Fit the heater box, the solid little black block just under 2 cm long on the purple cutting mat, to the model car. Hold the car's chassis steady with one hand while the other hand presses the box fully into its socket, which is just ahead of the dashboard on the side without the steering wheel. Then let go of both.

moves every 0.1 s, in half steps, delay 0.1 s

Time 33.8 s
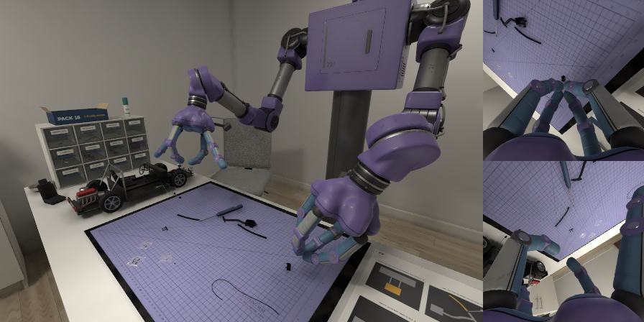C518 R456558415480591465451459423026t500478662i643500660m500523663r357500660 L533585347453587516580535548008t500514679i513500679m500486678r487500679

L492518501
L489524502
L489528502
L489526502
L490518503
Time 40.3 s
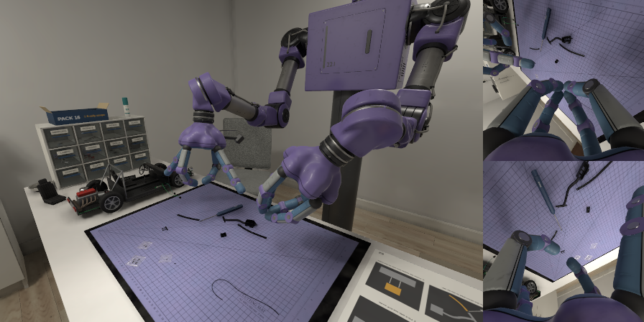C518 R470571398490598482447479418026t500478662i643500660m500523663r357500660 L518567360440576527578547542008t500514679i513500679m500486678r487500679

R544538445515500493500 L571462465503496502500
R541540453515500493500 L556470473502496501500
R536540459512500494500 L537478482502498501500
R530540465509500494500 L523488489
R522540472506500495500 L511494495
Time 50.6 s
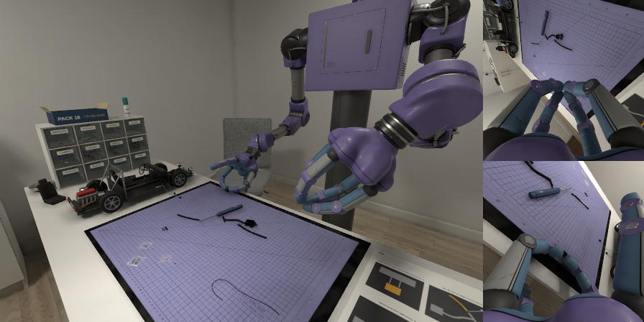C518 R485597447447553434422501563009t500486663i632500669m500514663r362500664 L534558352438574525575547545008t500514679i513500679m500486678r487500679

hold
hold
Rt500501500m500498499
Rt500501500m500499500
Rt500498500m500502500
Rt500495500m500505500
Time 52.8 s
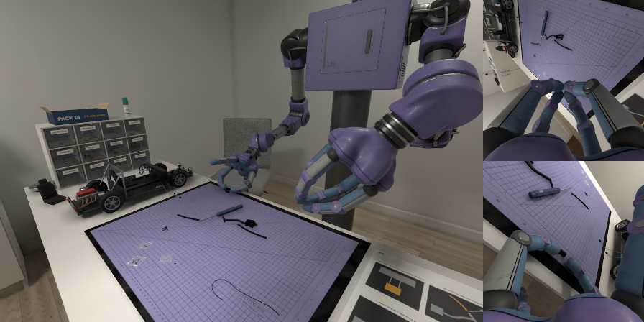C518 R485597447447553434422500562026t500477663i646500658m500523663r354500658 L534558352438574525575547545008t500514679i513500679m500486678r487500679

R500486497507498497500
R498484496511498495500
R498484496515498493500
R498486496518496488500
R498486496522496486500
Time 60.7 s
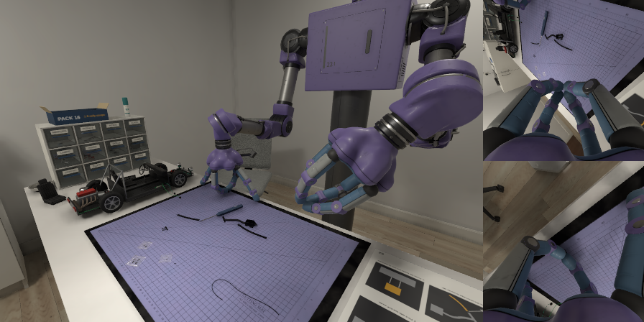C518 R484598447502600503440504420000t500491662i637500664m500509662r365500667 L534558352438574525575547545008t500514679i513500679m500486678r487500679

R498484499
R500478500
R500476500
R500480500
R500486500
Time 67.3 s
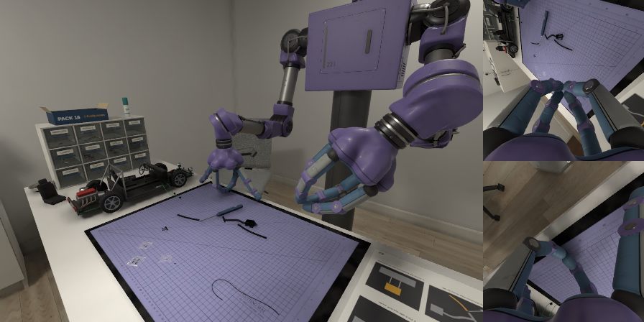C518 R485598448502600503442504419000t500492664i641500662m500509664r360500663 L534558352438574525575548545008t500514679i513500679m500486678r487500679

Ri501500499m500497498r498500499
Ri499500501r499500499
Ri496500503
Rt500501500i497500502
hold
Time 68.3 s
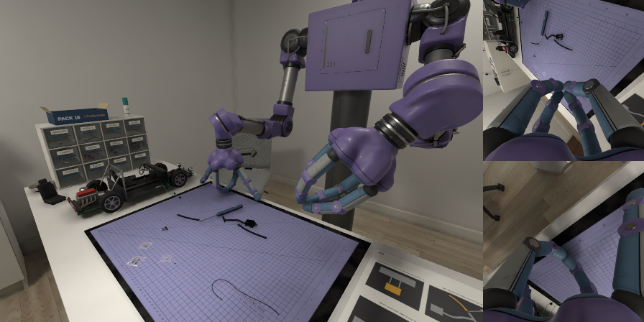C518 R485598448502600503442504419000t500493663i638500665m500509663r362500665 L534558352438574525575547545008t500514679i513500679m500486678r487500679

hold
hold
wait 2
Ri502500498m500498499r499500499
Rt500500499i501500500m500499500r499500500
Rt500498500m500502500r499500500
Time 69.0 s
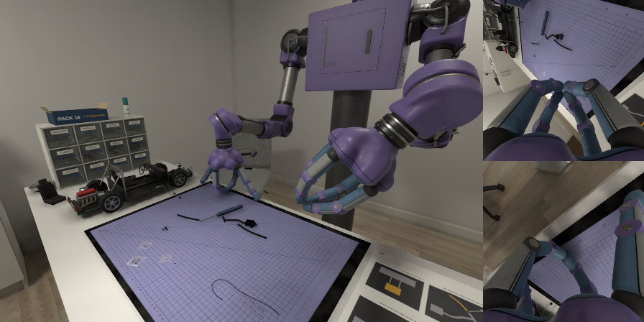C518 R485598448502600503442504419000t500493663i635500667m500509664r363500665 L534558352438574525575547545008t500514679i513500679m500486678r487500679

Rt500495500i502500499m500505500
Rt500489500i506500496m500512500r496500497
Rt500489500i507500494r494500495
Rt500492500i507500494r495500495
Rm500503499r495500495
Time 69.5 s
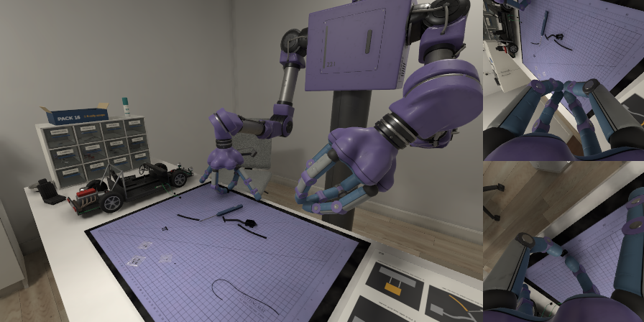C518 R485598448502600503442504419018t500481663i641500662m500519663r359500662 L534558352438574525575547545008t500514679i513500679m500486678r487500679

Ri503500497m500501499r496500496
hold
hold
Ri501500499
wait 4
R500502500
R499504502
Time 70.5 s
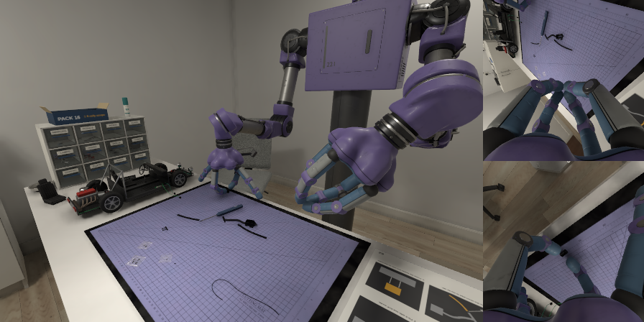C518 R485598448502600503442504419022t500480663i645500658m500521663r355500658 L534558352438574525575547545008t500514679i513500679m500486678r487500679

R499504502
hold
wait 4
R500502500
hold
hold
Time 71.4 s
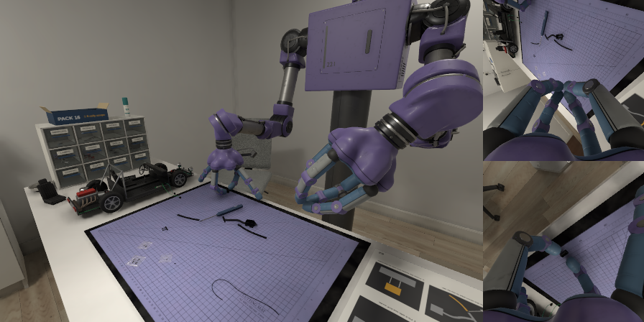C518 R485599448502600503442504419022t500480663i645500658m500521663r355500658 L534558352438574525575548545008t500514679i513500679m500486678r487500679

hold
hold
hold
hold
R500502500
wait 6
R500502500
hold
hold
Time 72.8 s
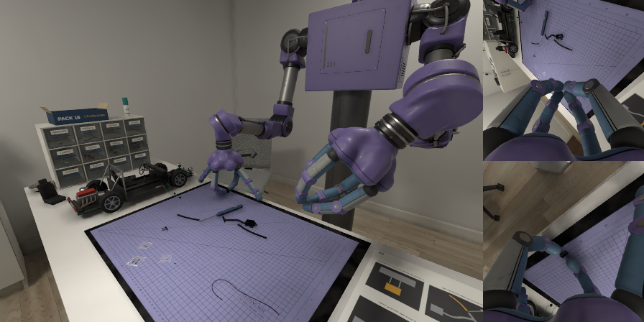C518 R485599448502600503442504419022t500480663i645500658m500521663r355500658 L534558352438574525575548545008t500514679i513500679m500486678r487500679

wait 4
R500502500
hold
hold
Rm500500501
hold
hold
R500496500t500498500m500502501
R500490500500502500500
R500484500500506500500
R500482500500512500500m500501500
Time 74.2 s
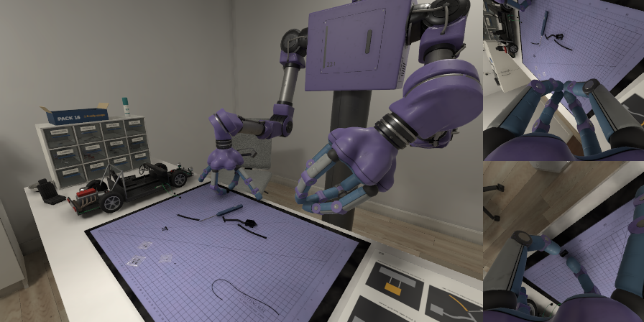C518 R485598448502600503441503420025t500478663i645500658m500522663r355500658 L534558352438574525575547545008t500514679i513500679m500486678r487500679

R498488499500522500500
R498494499500530500500
R500498500500534500500
R500498500500536500500
R500498500500536500500
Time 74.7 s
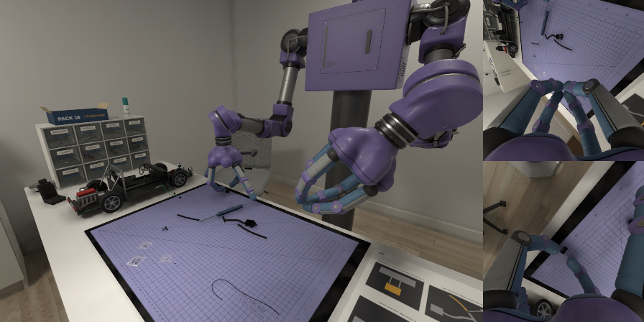C518 R485596448502600502423503437026t500478663i645500658m500523663r355500658 L534558352438574525575548545008t500514679i513500679m500486678r487500679

R498498499500536500500
R498498499499536502500
R498498499499536502500
R500500500500536500500
R500500500500536500500
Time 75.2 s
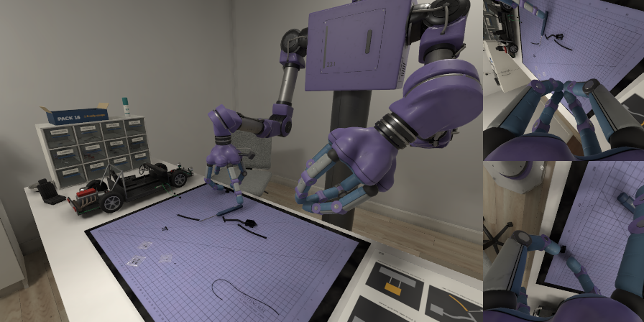C518 R484595447502600501406502467026t500478663i645500658m500523663r355500658 L534558352438574525575548545008t500514679i513500679m500486678r487500679

R500498500502536501500
R500498500500536503500
R498498499499536502500
R500500500500536500500
R498498499500536500500
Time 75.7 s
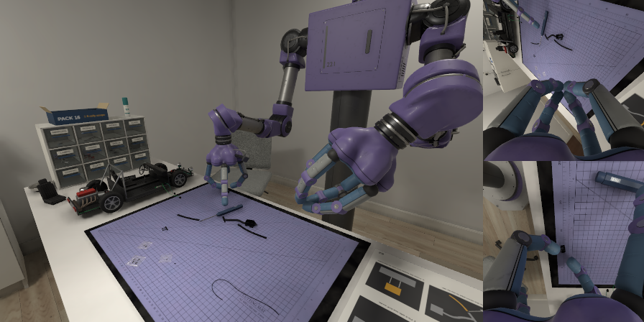C518 R484595447501600501400501501026t500478663i645500658m500523663r355500658 L534558352438574525575548545008t500514679i513500679m500486678r487500679

R500498500499536502500
R500498500499536502500
R500500500500536500500
R498498499500536500500
R498498499499536502500
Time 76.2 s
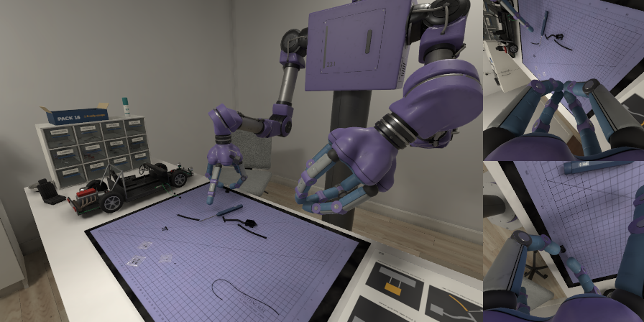C518 R484595447501600500406501535026t500478663i645500658m500523663r355500658 L534558352438574525575547545008t500514679i513500679m500486678r487500679

R500500500499532502500
R500506500500528500500
R498510499500518500500
R498514499500508500500
R500516500
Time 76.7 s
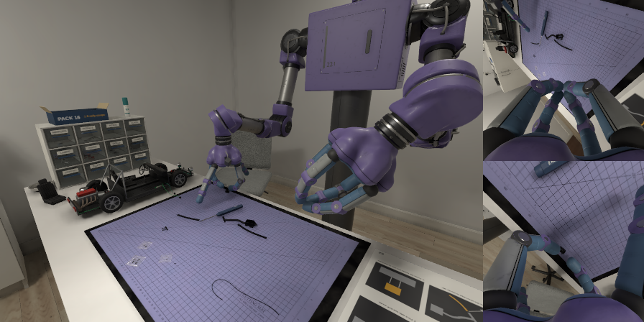C518 R484596447500600500418500557026t500478663i645500658m500523663r355500658 L534558352438574525575547545008t500514679i513500679m500486678r487500679

R502514501
R502510501
hold
R498502499
hold
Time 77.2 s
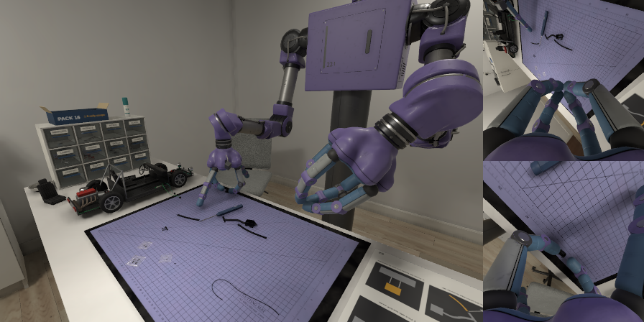C518 R484599447501600500418501557026t500478663i645500658m500523663r355500658 L534558352438574525575547545008t500514679i513500679m500486678r487500679

R500500500
hold
Rt500505500m500494499
hold
Rt500505500m500495500
Rt500505500m500495500
Rt500505500m500495500
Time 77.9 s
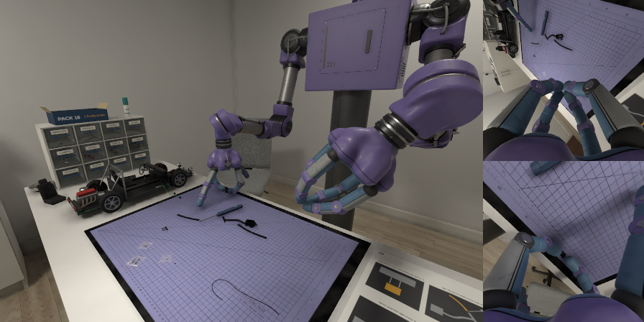C518 R484599447500600500418501557016t500482663i645500658m500517663r355500658 L534558352438574525575548545008t500514679i513500679m500486678r487500679

Rt500505500m500495500
Rt500501500m500499500
Rt500502498i498500502m500496497r502500502
Ri494500505r505500505
Rt500503498i493500506m500495497r507500506
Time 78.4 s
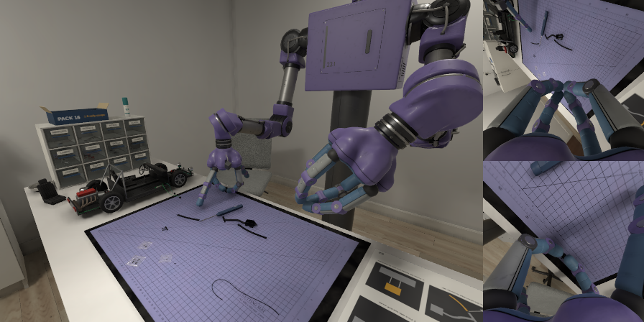C518 R484599447500600500418501557009t500486663i645500658m500515664r355500658 L534558352438574525575547545008t500514679i513500679m500486678r487500679

Ri492500506r508500506
Ri493500506r504500503
Ri494500504r505500503
Ri495500503r505500503
Ri499500500r505500503
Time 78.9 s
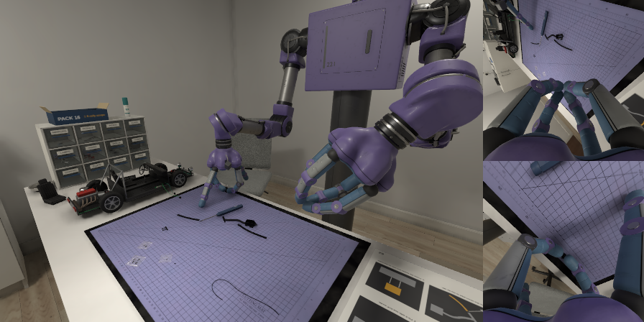C518 R484599447500600500418501557009t500486663i635500667m500514664r363500665 L534558352438574525575548545008t500514679i513500679m500486678r487500679

Ri498500501
hold
hold
R500498500499500502500
R500496500
R502490501495500504500
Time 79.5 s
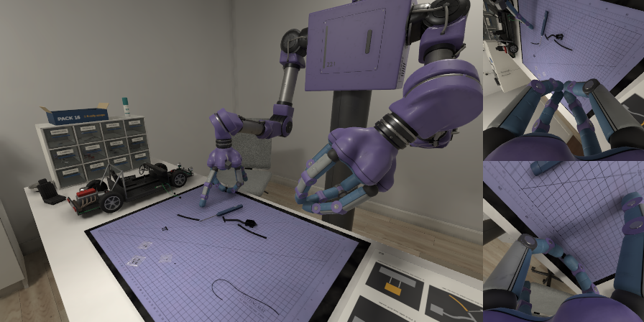C518 R484598447500600499418500557009t500486663i632500668m500514664r368500668 L534558352438574525575547545008t500514679i513500679m500486678r487500679

R502486501491500506500
R503480502486500510500
R503474502482500512500
R504472505478502517500
R504472505474502519500
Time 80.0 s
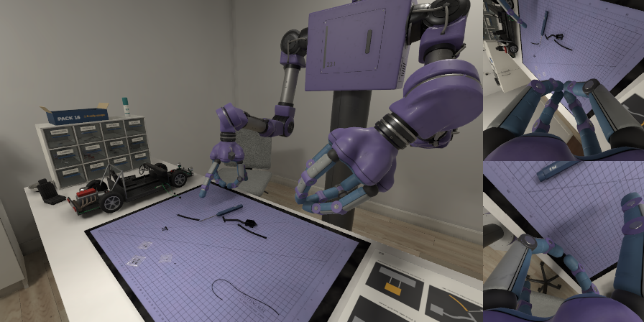C518 R484593447491599487418500557009t500486663i632500668m500514664r368500668 L534558352438574525575548545008t500514679i513500679m500486678r487500679

R504478505472500519500
R504484505472500519500
R504492505473500518500
R503500502473500518500
R503510502474500516500
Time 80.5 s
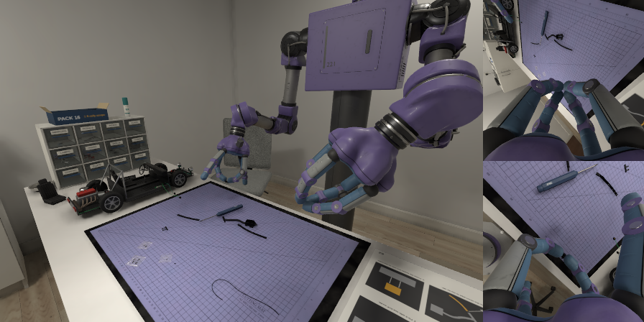C518 R484588447475590464418500558009t500486663i632500668m500514664r368500668 L534558352438574525575548545008t500514679i513500679m500486678r487500679

R502514504476500517500
R502516504477500518500
R502518504476500517500
R502518504477500515500
R502518504477500515500
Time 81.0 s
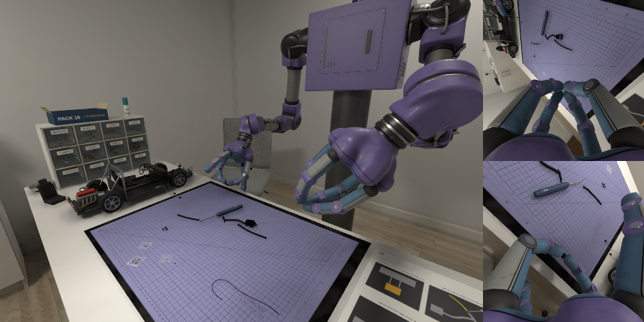C518 R485591448462575445418500557009t500486663i632500668m500514664r368500668 L534558352438574525575548545008t500514679i513500679m500486678r487500679

R503518502477498515500
R502518504477498515500
R500516503481500513500
R502516504485502511500
R502514504490502507500
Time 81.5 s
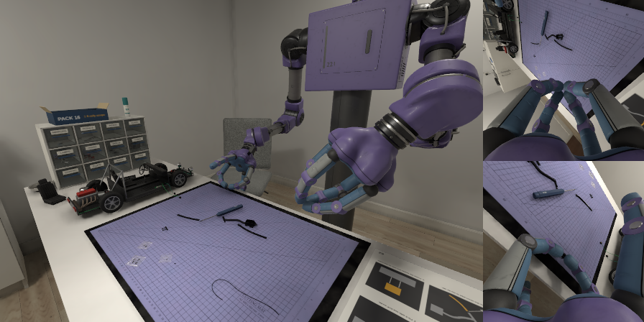C518 R485595448454557432418500557009t500486663i632500668m500514664r368500668 L534558352438574525575548545008t500514679i513500679m500486678r487500679

R502514504494500505500
R500512500
R500510500
R500506500
R500506500
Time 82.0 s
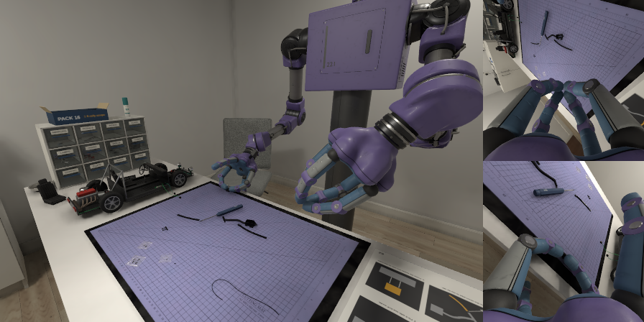C518 R485598448452553430418500557009t500486663i632500668m501514664r368500668 L534558352438574525575548545008t500514679i513500679m500486678r487500679

Rm498495496
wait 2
R500504500t500501499m499497498
R500502500t500500501m500500501
Rt500498500m500502500
Rt500495500m500505500
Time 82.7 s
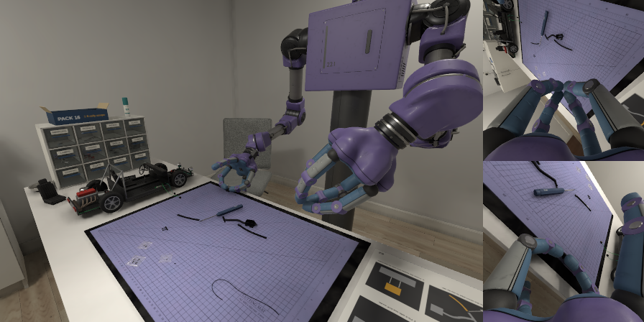C518 R485598448452553430418500557009t500486663i632500668m501515664r368500668 L534558352438574525575548545008t500514679i513500679m500486678r487500679

Rt500491500i505500497m500509500r495500497
Rt500493500i509500494m499507500r491500494
Ri511500492r490500493
Ri508500493r492500493
Ri505500495r495500495
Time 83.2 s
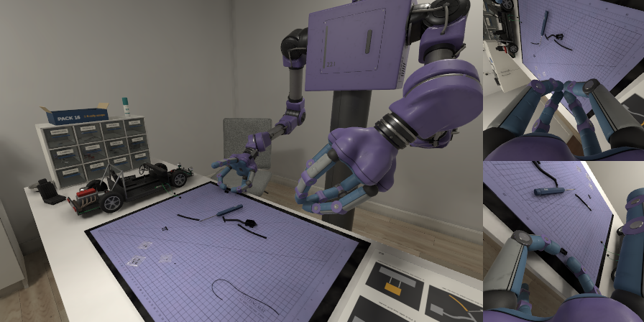C518 R485598448452553430418500557026t500477663i640500663m500523663r360500663 L534558352438574525575547545008t500514679i513500679m500486678r487500679

Ri503500497r496500497
Ri503500498
R500498500
R500496500
R500492500
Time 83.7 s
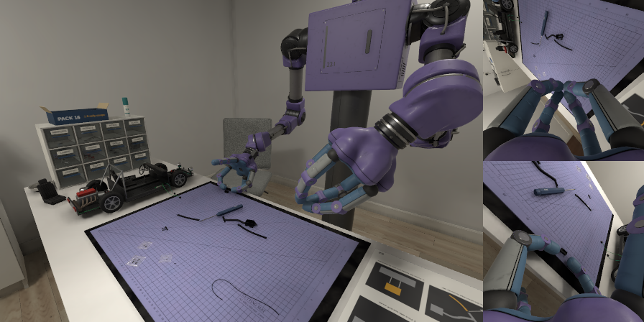C518 R485598448452553430418500557027t500477663i647500657m500523663r354500657 L534558352438574525575547545008t500514679i513500679m500486678r487500679

R502488501503500500500
R500486500507498497500
R498484499511498495500
R497486498516498492500
R498486496520496489500
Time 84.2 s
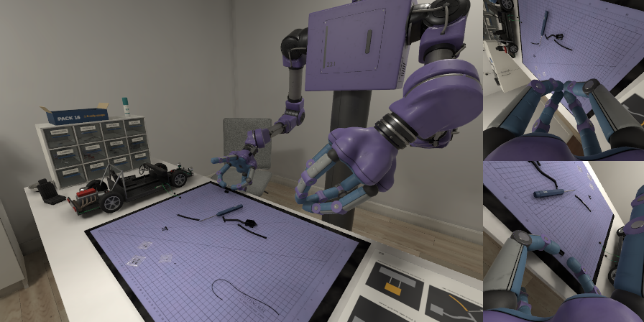C518 R485595448453557433417499556027t500477663i646500657m500523663r354500658 L534558352438574525575547545008t500514679i513500679m500486678r487500679

R500486497523496489500
R498486496525494489500
R498488496529492491500
R497488498527488492500
R497490498527486492500
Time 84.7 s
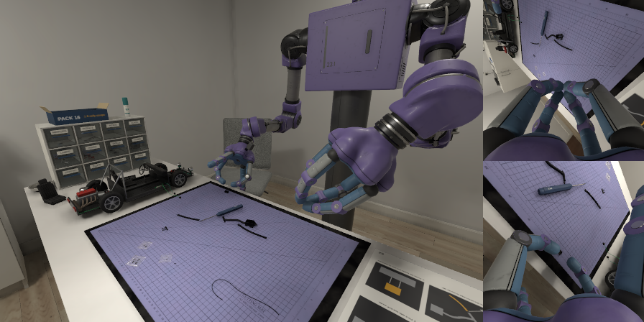C518 R485592448462574445415495552027t500477663i646500657m500523663r354500658 L534558352438574525576547545008t500514679i513500679m500486678r487500679

R497490498529482494500
R498490496531478495500
R498492496530476496500
R498494496527476497500
R498494496527474497500
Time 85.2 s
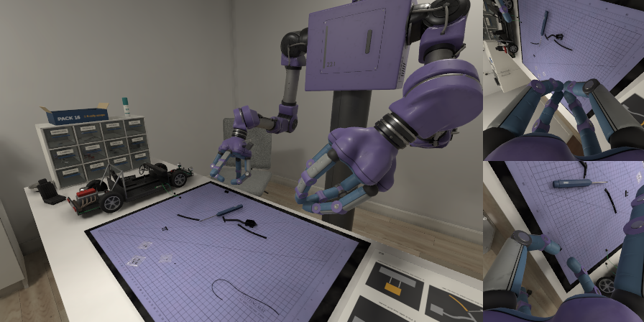C518 R485590448474588461407487533027t500477663i646500657m500523663r354500658 L534558352438574525576547545008t500514679i513500679m500486678r487500679

R497496498524472497500
R497498498521470498500
R500502497518468498500
R500502497518468498500
R498502499518468498500
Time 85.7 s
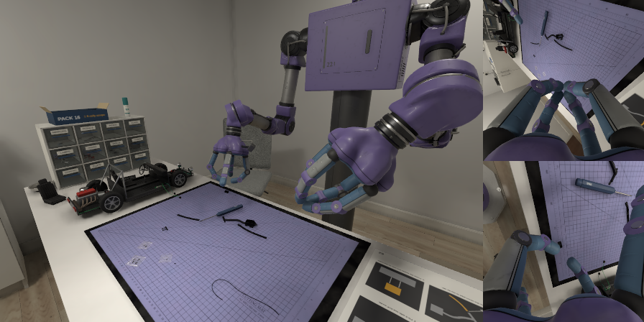C518 R484589448484595474401485504027t500477663i646500657m500523663r354500658 L534558352438574525575547545008t500514679i513500679m500486678r487500679

R498502496517466500500
R498504496516466499500
R500504497514466498500
R500506500514466498500
R500508500514466498500
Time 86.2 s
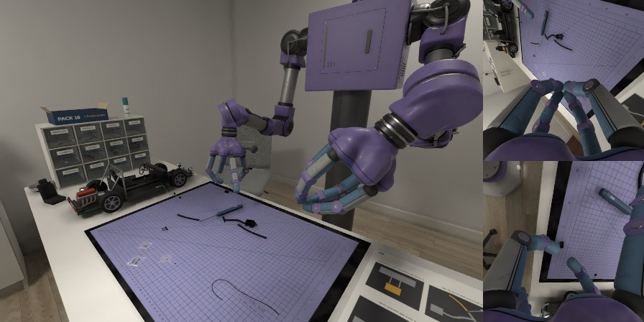C518 R484590448492599485405488470027t500477663i646500657m500523663r354500658 L534558352438574525576547545008t500514679i513500679m500486678r487500679

R498508499512466496500
R500510500511466495500
R500512500510466497500
R500514500510466497500
R500512500508466496500
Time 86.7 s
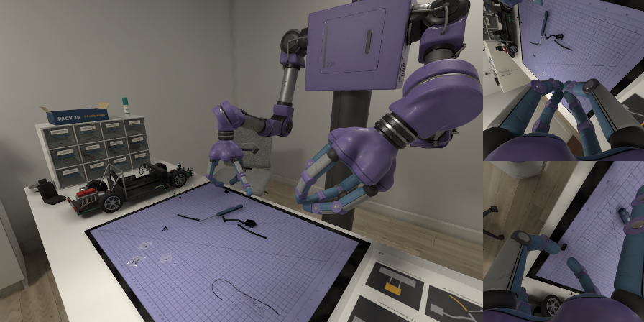C518 R485593448498600495420495440027t500477663i646500657m500523663r354500658 L534558352438574525575547545008t500514679i513500679m500486678r487500679

R500510500508466496500
R502510501508472496500
R502508501507478497500
R500504500504486498500
R500502500501492498500
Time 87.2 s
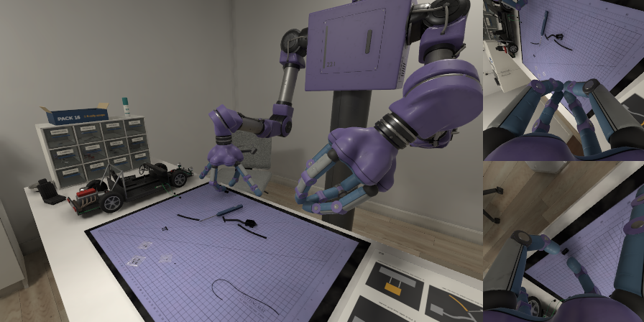C518 R485596448502600502440503420027t500477663i646500657m500523663r354500658 L534558352438574525575547545008t500514679i513500679m500486678r487500679

R500502500500496500500
hold
hold
hold
hold
R500500500500506500500
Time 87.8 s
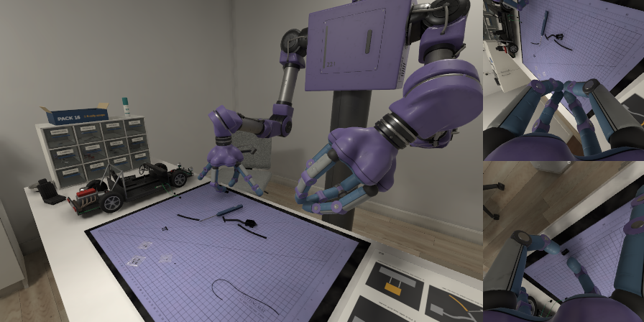C518 R485596448502600502443503418027t500477663i646500657m500523663r354500658 L534558352438574525575548545008t500514679i513500679m500486678r487500679

R500500500500512500500
R498500499500520500500
R498500499502528501500
R498500499502534501500
R500500500499536502500
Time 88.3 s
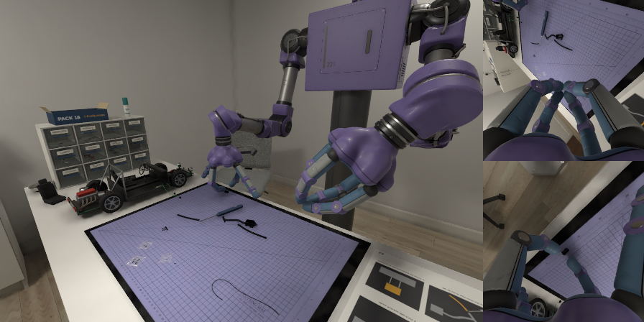C518 R485596448502600503429503429027t500477663i646500657m500523663r354500658 L534558352438574525575547545008t500514679i513500679m500486678r487500679

R498500499499538502500
R498500499500536500500
R498500499500536500500
R499500502500536500500
R500500500500536500500
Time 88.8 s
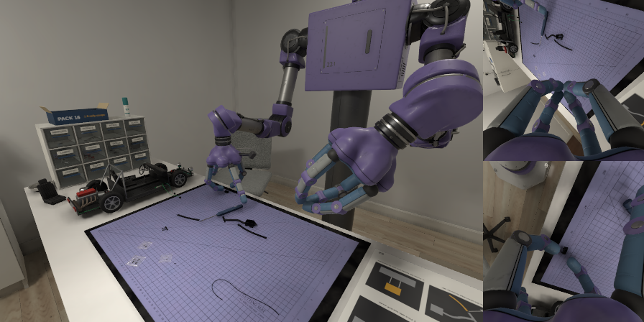C518 R484596448502600501409503458027t500477663i646500657m500523663r354500658 L534558352438574525575548545008t500514679i513500679m500486678r487500679

R498500499499536502500
R498500499500536503500
R500500500502536501500
R500498497500536500500
R498498499499536502500
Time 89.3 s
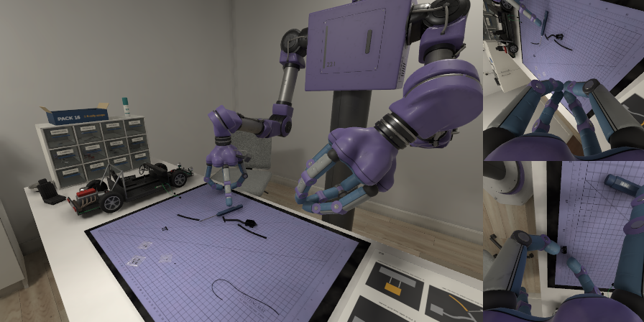C518 R484596448502600501400502491027t500477663i646500657m500523663r354500658 L534558352438574525575547545008t500514679i513500679m500486678r487500679

R498500499499536502500
R500500500500536500500
R500500500500536500500
R498500499500536500500
R498500499500536500500
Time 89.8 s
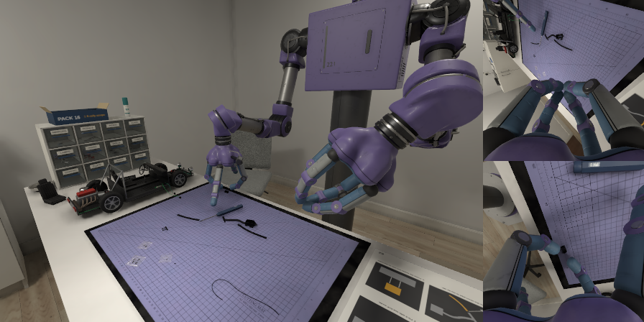C518 R484596447501600500403501526027t500477663i646500657m500523663r354500658 L534558352438574525575548545008t500514679i513500679m500486678r487500679

R498500499499536502500
R500500500500534503500
R500500500502530501500
R498498499500522500500
R500500500500514500500
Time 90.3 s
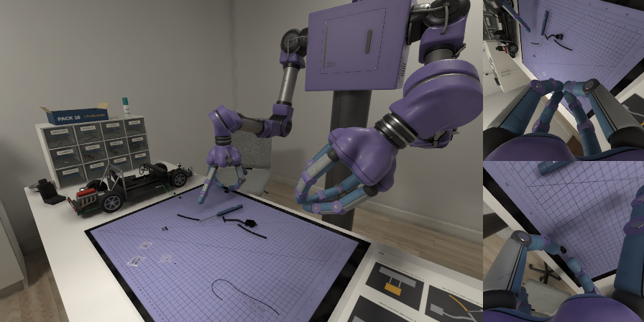C518 R483596447500600500416500554027t500477663i646500657m500523663r354500658 L534558352438574525575547545008t500514679i513500679m500486678r487500679

R500500500500506500500
R500500500500502500500
R500500500
hold
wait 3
R500504500
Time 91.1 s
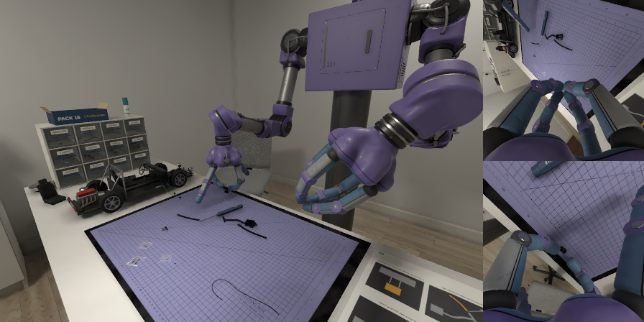C518 R484596447500600500419500558027t500477663i646500657m500523663r354500658 L534558352438574525575547545008t500514679i513500679m500486678r487500679

R500508500
R500510500
R501510498
R501508498499500502500
R500506500
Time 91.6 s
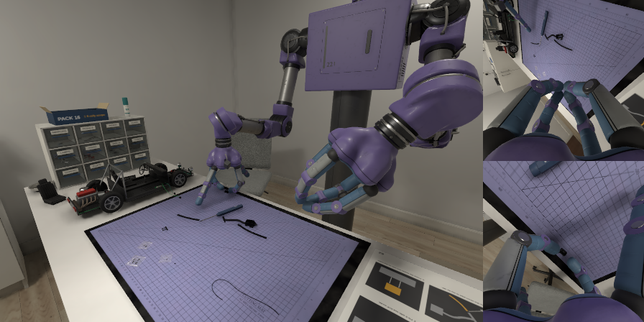C518 R484598447500600500419500558027t500477663i646500657m500523663r354500658 L534558352438574525575547545008t500514679i513500679m500486678r487500679

R500504500
hold
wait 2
Rt500505500m500494500
hold
Rt500505499m500494499
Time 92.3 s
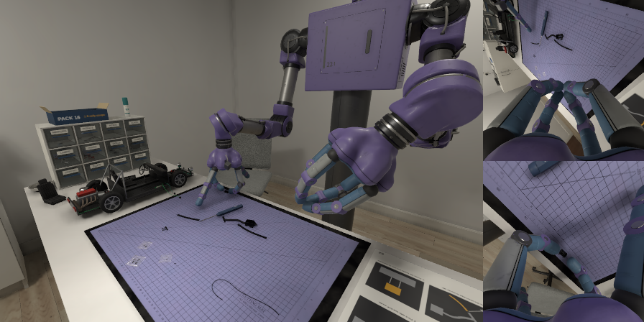C518 R484599447500600500419500558025t500478663i646500657m500522664r354500658 L534558352438574525575547545008t500514679i513500679m500486678r487500679

Rt500505500m500494499
Rt500505500m500494499
Rt500505500m500495500
Rt500501500m500499500
Rt500502498i498500502m500497497r502500501
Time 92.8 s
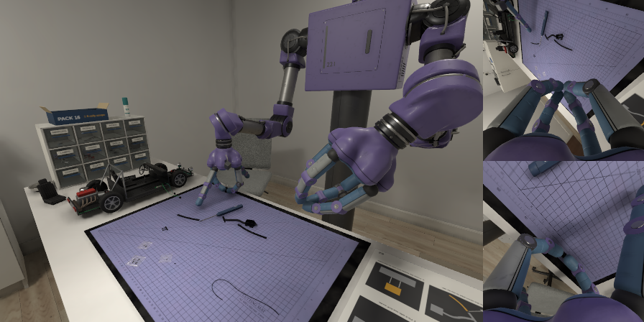C518 R484598447500600500419500558009t500486663i646500657m500514664r354500658 L534558352438574525575548545008t500514679i513500679m500486678r487500679

Ri496500504r504500504
Rt500503498i494500505m500495497r506500505
Ri495500504r508500506
Ri496500503
Ri495500504r506500504
